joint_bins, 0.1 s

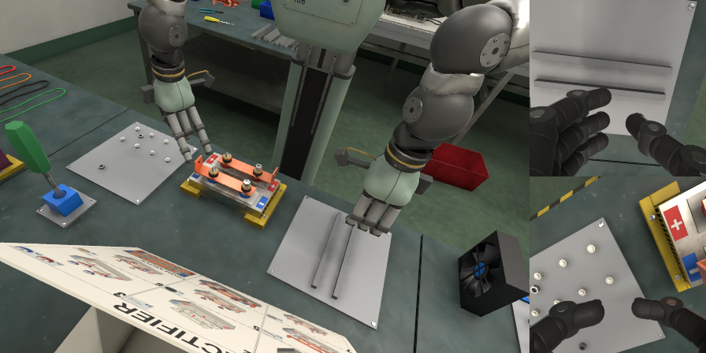R joints 115 26 -127 104 -65 18 97, 510 -170 108, -5 -7 -100, 38 92 -8, 21, tips 0 -20 129, 23 102 130, 0 19 130, -23 98 133. L joints 111 47 -118 104 -74 11 147, 525 282 119, 0 -1 -100, -100 -5 0, 13, tips 0 16 145, 23 -15 146, 0 -15 147, -23 -15 147. Torso joints 725. Base. Camera 903 200 517, -66 -23 -72, -44 89 12

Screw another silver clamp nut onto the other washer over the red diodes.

130 143 126 135 127 122 105 42 128 128 128 128 128 128 128 128 128 128 129 127 128 128 128 128 128 128 128 29 128 128 128 128 128 128 128 128 128 128 128 128 128 128 128 128
